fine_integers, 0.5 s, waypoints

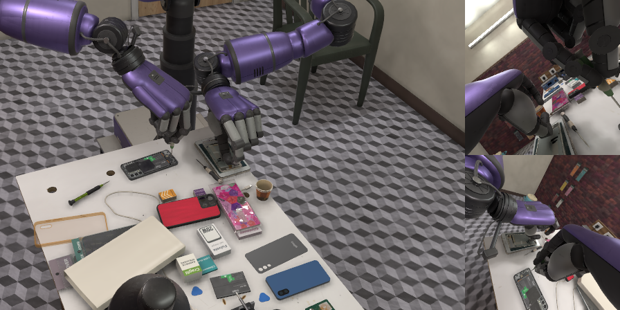R 624 -313 117, -2 5 -100, 78 63 2, 0, tips 28 74 217, 42 90 220, 10 87 218, -18 75 98, -39 73 89. L 764 -168 60, 62 -6 -78, -78 7 -62, 12, tips 29 -54 196, 30 -110 198, 11 -76 130, -17 -70 116, -37 -69 104. Camera 1810 -852 1126, -65 42 -64, 48 87 8
62394,-31290,11733,-13377,-28023,-558,0,2769,7362,21662,4183,8962,21981,1040,8703,21756,-1753,7538,9755,-3875,7287,8923,76436,-16807,5954,-17567,19302,-6706,1225,2910,-5440,19580,3017,-10962,19794,1104,-7608,12998,-1720,-7050,11565,-3706,-6851,10396

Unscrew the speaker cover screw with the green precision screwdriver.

62093,-30980,11672,-19987,-24053,-691,0,2752,8180,21389,3980,8364,21761,1047,8447,21641,-1823,7529,9748,-3784,7283,8940,76434,-16819,5889,-17565,19311,-6705,1212,2927,-5400,19580,3009,-10918,19781,1096,-7627,13031,-1726,-7057,11579,-3726,-6828,10324
